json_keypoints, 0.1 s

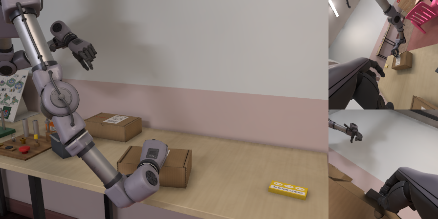R 386 -354 96, 52 66 -53, 35 40 85, 0, tips 14 40 124, 21 52 125, 5 53 125, -12 43 56, -28 40 51. L 332 128 335, 45 -18 -88, -5 97 -23, 41, tips 15 -8 118, 24 -84 120, 5 -44 74, -11 -40 66, -27 -38 59. Base. Camera -63 -1239 533, 47 84 -27, 87 -49 -1
{"right": {"points": [322.7, -433.8, 159.9, 382.2, -358.0, 87.7, 389.2, -350.0, 104.6], "thumb": [14.4, 40.4, 123.7], "index": [20.8, 51.7, 125.3], "middle": [5.0, 52.7, 124.5], "ring": [-11.8, 42.7, 56.0], "little": [-27.7, 39.9, 51.0]}, "left": {"points": [278.2, 149.6, 440.2, 330.2, 157.1, 328.2, 333.5, 98.1, 342.2], "thumb": [15.0, -8.2, 118.1], "index": [24.1, -84.2, 119.6], "middle": [5.0, -43.6, 73.9], "ring": [-11.3, -40.2, 66.2], "little": [-27.1, -38.0, 59.1]}, "base": [0.0, 0.0, 0.000]}

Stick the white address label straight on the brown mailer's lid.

{"right": {"points": [322.9, -434.2, 160.1, 382.4, -358.5, 87.9, 389.4, -350.4, 104.8], "index": [20.8, 53.7, 125.3], "middle": [5.0, 54.7, 124.5], "ring": [-11.5, 41.9, 56.6], "little": [-27.4, 39.6, 51.4]}, "left": {"points": [278.3, 149.5, 440.3, 330.3, 156.8, 328.2, 333.6, 98.2, 342.2], "thumb": [14.9, -8.1, 118.2], "index": [23.8, -83.8, 119.6], "middle": [5.0, -43.5, 73.8], "ring": [-11.1, -40.3, 66.2], "little": [-26.9, -38.1, 59.1]}, "base": [0.0, -0.1, 0.000]}
